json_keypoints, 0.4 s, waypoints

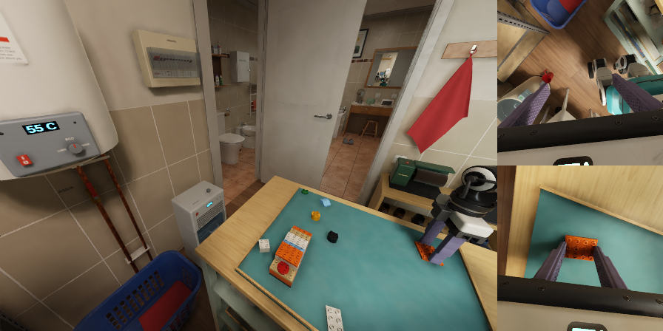R 272 -661 28, 0 0 -100, -71 70 0, 56. L 232 293 324, 0 0 -100, 0 -100 0, 128. Base. Head -20 29. Camera 156 -31 497, 83 -29 -48, -34 -94 0
{"right": {"points": [272.3, -661.4, 148.2, 299.4, -688.1, 28.2, 245.2, -634.5, 28.3]}, "left": {"points": [231.8, 292.6, 444.1, 231.8, 218.6, 324.1, 231.8, 366.6, 324.1]}, "base": [0.0, 0.0, 0.000], "head": [-0.342, 0.499]}

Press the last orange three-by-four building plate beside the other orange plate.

{"right": {"points": [288.5, -617.5, 181.2, 314.8, -635.5, 61.2, 262.9, -599.4, 61.1]}, "left": {"points": [231.7, 292.7, 444.3, 231.8, 218.7, 324.3, 231.7, 366.7, 324.2]}, "head": [-0.340, 0.499]}
